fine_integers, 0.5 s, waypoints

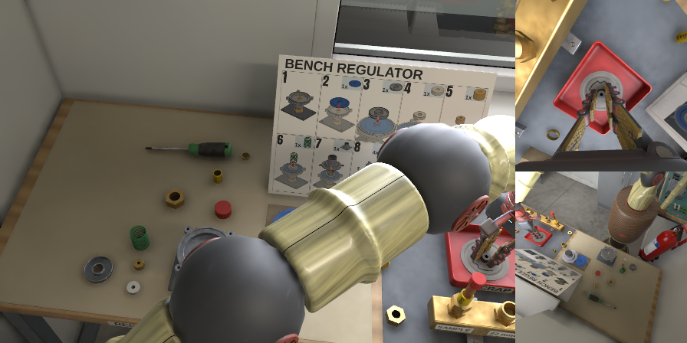R 507 -603 27, 1 0 -100, 79 61 0, 17. Camera -37 -179 950, 61 4 -79, 7 -100 1
50708,-60299,2723,13800,28147,28,1693

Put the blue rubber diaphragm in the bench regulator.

50708,-60298,3723,13799,28126,44,2952
